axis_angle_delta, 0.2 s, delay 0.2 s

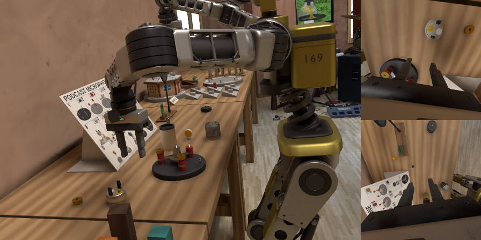R 441 -322 1146, 1 -5 -100, -99 -17 0, 37. L 423 234 928, -1 0 -100, 99 -12 -1, 47. Base. Camera 29 1023 1256, 28 -92 -28, -96 -26 -13

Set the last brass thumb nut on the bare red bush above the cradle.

right position: 0.0 0.0 0.0
left position: 8.3 5.3 -0.9; rotation: 0.01 -0.02 -1.00 12.4
base: 0.0 0.0 0.0
